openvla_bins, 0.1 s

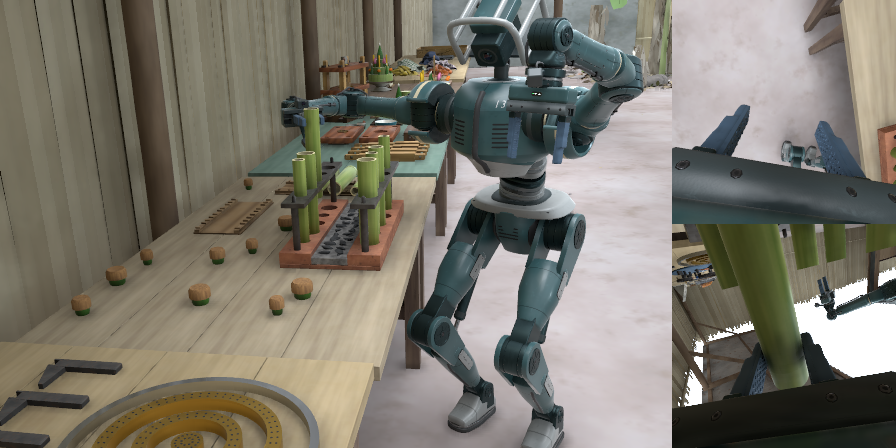R -63 -270 1842, 32 27 -91, 95 -14 29, 39. L 359 -126 1268, -8 98 18, -76 -18 62, 77. Base. Camera 1350, -5 -95 -30

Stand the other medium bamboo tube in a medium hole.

128 139 131 128 128 128 1 128 128 128 128 128 128 177 128 128 128
